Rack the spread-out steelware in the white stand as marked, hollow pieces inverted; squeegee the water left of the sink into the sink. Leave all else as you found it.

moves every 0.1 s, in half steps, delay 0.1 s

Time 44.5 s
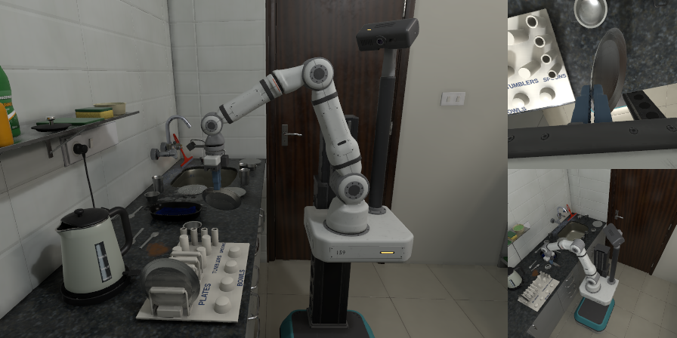C516 R471592509502600500518500598004e556498514

R472458375481496505500
R471460373482496502500
R471464371482498502500
R472468369480498503500
R472470369478496503500
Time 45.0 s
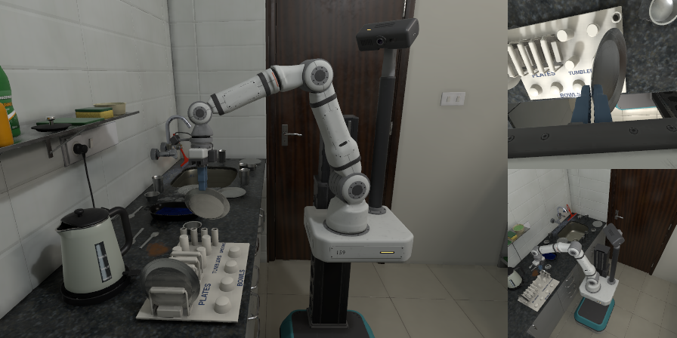C516 R464581476499599483514517598004e551500506

R470474369478496503500
R470480367478496503500
R472488367476496504500
R471498371476496504500
R475512389476496504500
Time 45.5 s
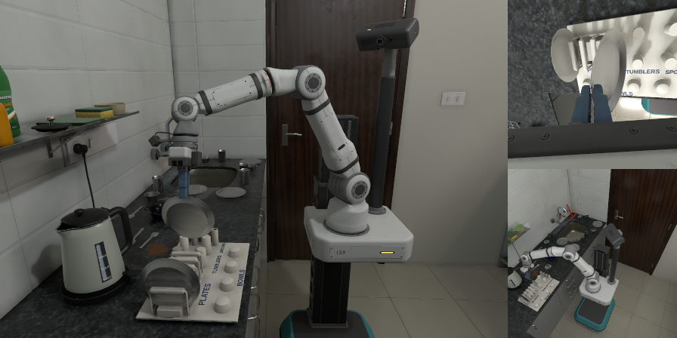C516 R457576441498593464509536593004e542506496

R480520410478498503500
R486520442483498504500
R490518467488498503500
R495512487494500501500
hold
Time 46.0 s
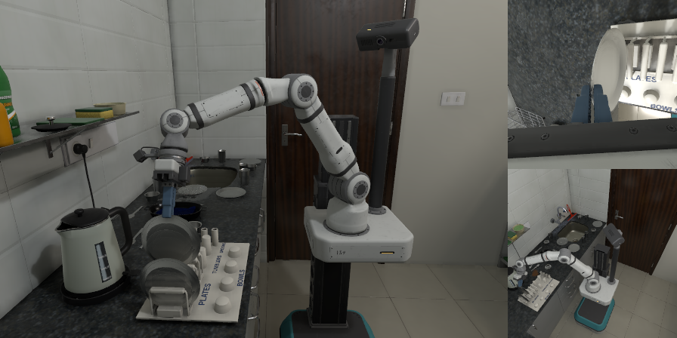C516 R453580423497587450506550586004e537510492

hold
hold
R500506500496498501490
R500516498494496499500
R498534500
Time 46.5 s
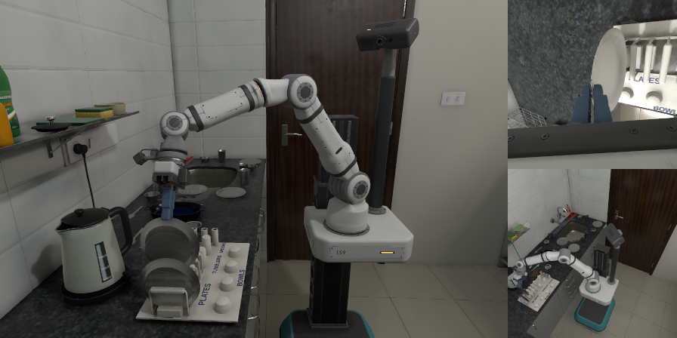C516 R453581423497586448505552585004e537511492

R498554500
R500566500
R502568501
R500560502
R500548502
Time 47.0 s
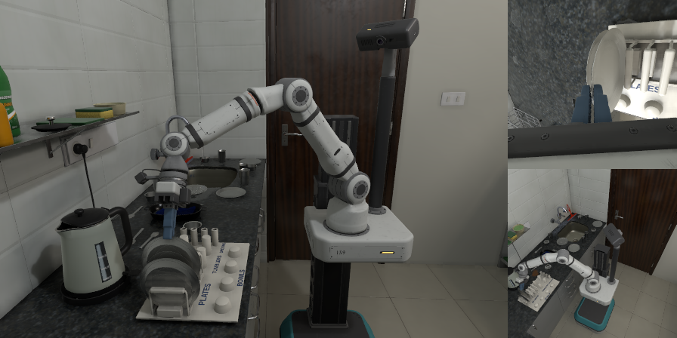C516 R453596423498585447505553585004e533514490

R500532500
R502520500
R500508500
hold
hold
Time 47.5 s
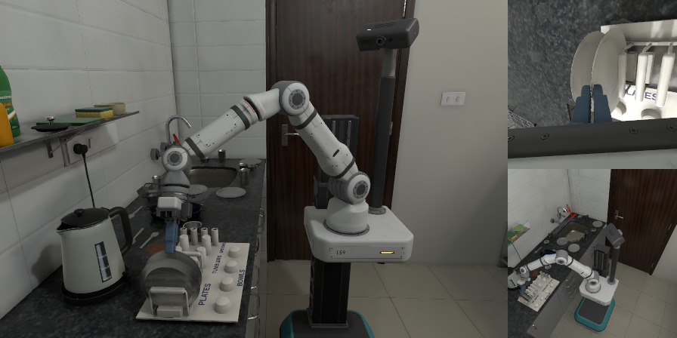C516 R453602423497585447505553585004e531515490

R500502500500500500510
hold
hold
hold
R500496502
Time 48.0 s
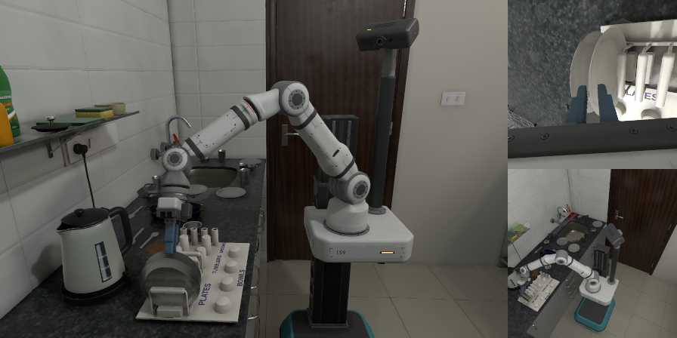C516 R453603423497585447505553585014e531515490

R499488506
R499478515
R501474531501498504500
R501478547502494508500
R501494570501486514500
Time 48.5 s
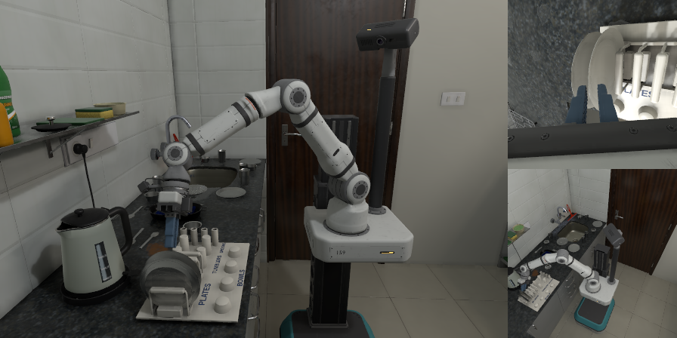C516 R453598428496585448503553585014e534512493

R498514593501478522540
R496526612501472529540
R497532622501470531540
R496536627504470532540
R496536627504470532540
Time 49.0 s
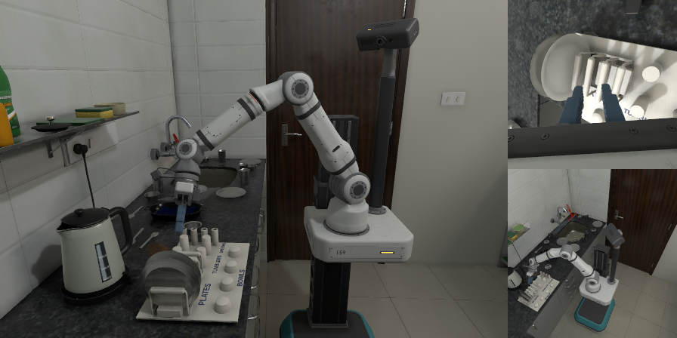C516 R452604455489584446472549582033e537507506

R496534627504468532540
R496534627504468532539
R498534626502468534500
R498534626502468534500
R497534624504468532500
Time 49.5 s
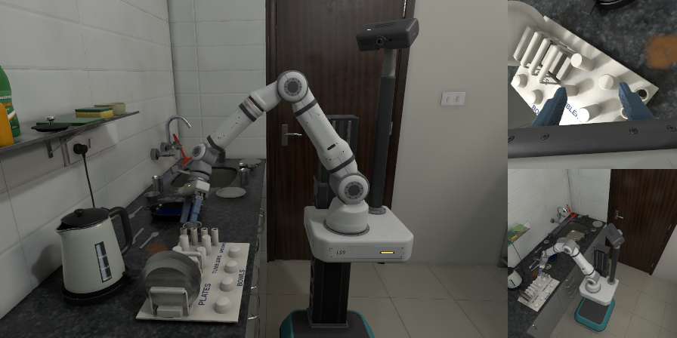C516 R451613489479579443437533570078e535508521

R497534624504470532500
R497534624504470532500
R498532620504470532500
R498528603503474528500
R498524583501478522500
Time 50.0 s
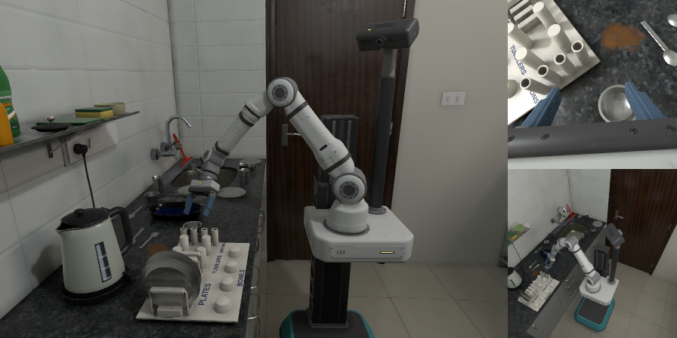C516 R450622522473573438413510549086e529515538

R499516556502486516500
R500510533502492510500
R499502515
hold
R500500500500500500500
